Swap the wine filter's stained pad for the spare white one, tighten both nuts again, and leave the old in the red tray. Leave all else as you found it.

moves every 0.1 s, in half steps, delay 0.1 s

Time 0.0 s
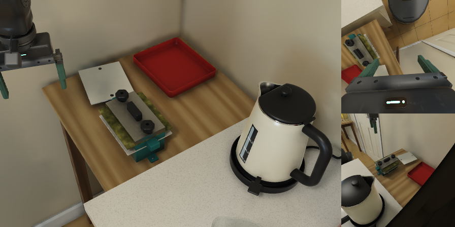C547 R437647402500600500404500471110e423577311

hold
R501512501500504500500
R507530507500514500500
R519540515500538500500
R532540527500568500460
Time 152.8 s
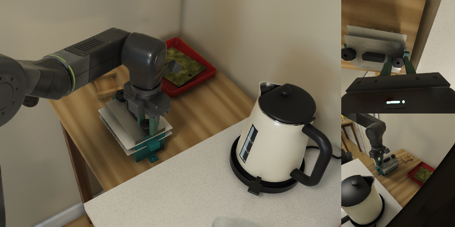C547 R497685410500600500571500430033e445588343

R500498497500616500500
R500498497500616500500
R500498497500618500500
R500498497500618500500
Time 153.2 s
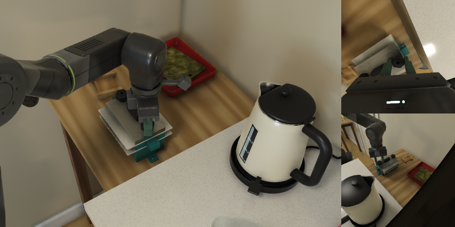C547 R497685410500600500493500400033e445588343

R500498497500618500500
R500498497500618500500
R500498497500618500500
R500498497500618500500
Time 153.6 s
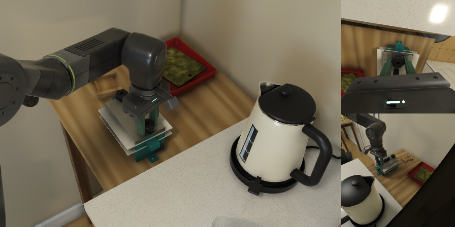C547 R497685410500600500418500442033e445588343

R498498496500618500500
R498498496500616500500
R498498496500616500500
R498498496500618500500
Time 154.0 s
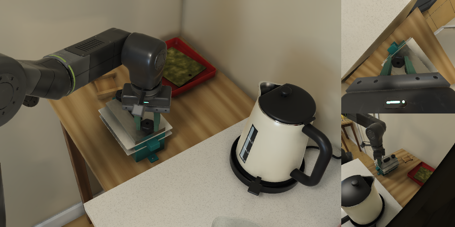C547 R497685410500600500404500526033e445588343

R498498496500618500500
R498498496500618500500
R498498496500618500500
R498498496500618500500
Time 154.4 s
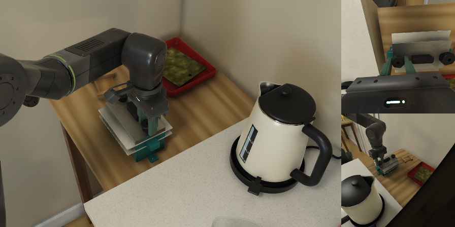C547 R497685410500600500460500592033e445588343

R497498497500618500500
R497498497500618500500
R497498497500618500500
R497498497500618500500
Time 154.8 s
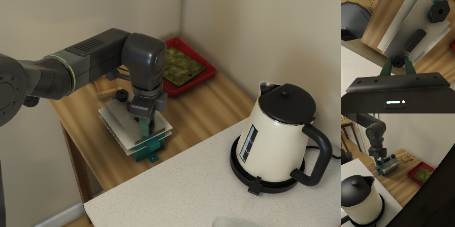C547 R497685410500600500546500589033e445588343

R497498497500618500500
R499498499500616500500
R499498499500616500500
R499498499500610500510
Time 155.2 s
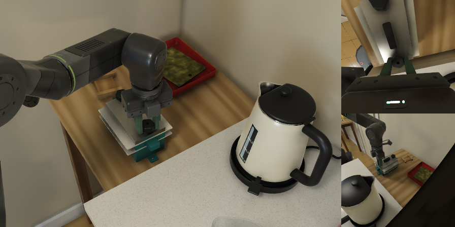C547 R497685410500600500598500522033e445588343

R499498499500570500500
hold
hold
R499498499500500500500
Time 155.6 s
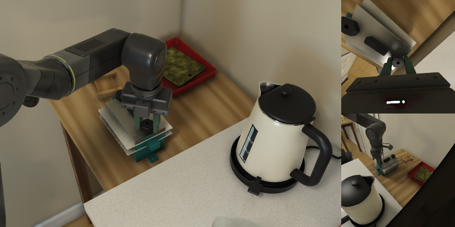C547 R497685410500600500598500480041e445588343

hold
R499500499500492500500
R499500499500450500500
R499498499500406500500
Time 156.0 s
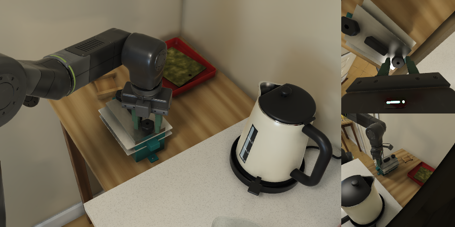C547 R497685410500600500599500487043e445588343

R499498499500388500500
R500498497500384500500
R498498496500382500500
R497498497501382501500
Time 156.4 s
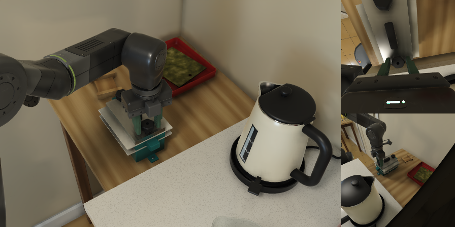C547 R497685410500600500576500565043e445588343

R499498499501382501500
R499498499500382500500
R499498499500382500500
R499498499500384500500
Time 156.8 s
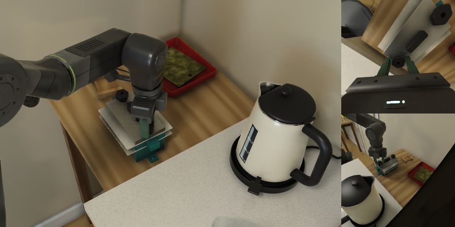C547 R497685410500600500497500600043e445588343

R500500497500384500500
R499500499500382500500
R499498499500382500500
R499498499500382500500
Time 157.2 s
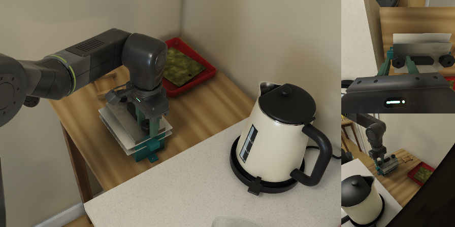C547 R497685410500600500421500561043e445588343

R499498499500382500500
R499498499500382500500
R497498497500384500500
R497498497501384501500
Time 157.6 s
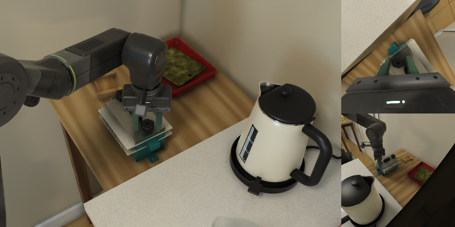C547 R497685410500600500403500478043e445588343

R500498497501382501500
R500498497501382499500
R499498499501382499500
R499498499500382500500
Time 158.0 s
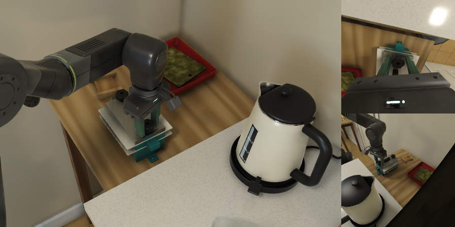C547 R497685409500600500456500410043e445588343

R499500499500384500500
R499500499500384500500
R499498499500382500500
R499498499500390500483
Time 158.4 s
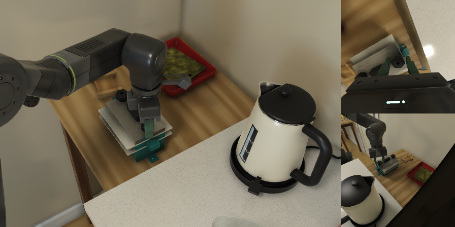C547 R497685410500600500541500409043e445588343

R499498499500432500500
R499498499500476500500
hold
hold
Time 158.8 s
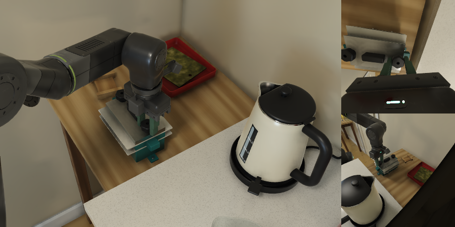C547 R497685410500600500575500433033e445588343

hold
R500498497503500500492
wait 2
R499498499500550500500
R499498499500598500500
R499498499501616499500
